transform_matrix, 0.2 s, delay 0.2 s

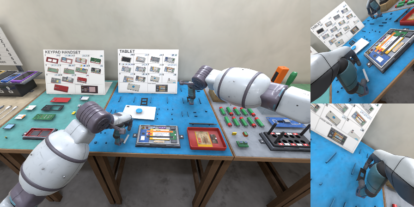R 971 -191 35, 2 -1 -100, 100 -9 2, 26, tips 24 27 133, 25 91 135, 9 54 85. L 685 164 20, 2 0 -100, -96 27 -2, 34, tips 23 -20 138, 23 -96 140, 9 -54 92. Base. Camera 237 3 556, 80 3 -60, 4 -100 0
right matrix: 0.086 0.996 0.024 0.971 0.996 -0.086 -0.009 -0.191 -0.007 0.024 -1.000 0.035; gripper: 0.026; thumb: 0.024 0.027 0.133; index: 0.025 0.091 0.135; middle: 0.009 0.054 0.085
left matrix: -0.270 -0.962 0.024 0.685 -0.963 0.270 -0.004 0.164 -0.002 -0.024 -1.000 0.020; gripper: 0.034; thumb: 0.023 -0.020 0.138; index: 0.023 -0.096 0.140; middle: 0.009 -0.054 0.092
base: 0.000 0.000 0.000

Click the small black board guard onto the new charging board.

right matrix: 0.072 0.997 0.016 0.896 0.997 -0.072 -0.009 -0.158 -0.008 0.017 -1.000 0.043; gripper: 0.011; thumb: 0.024 0.031 0.132; index: 0.025 0.087 0.134; middle: 0.009 0.054 0.086
left matrix: -0.270 -0.962 0.024 0.685 -0.963 0.270 -0.004 0.163 -0.003 -0.025 -1.000 0.021; gripper: 0.035; thumb: 0.023 -0.019 0.139; index: 0.024 -0.097 0.140; middle: 0.009 -0.054 0.093
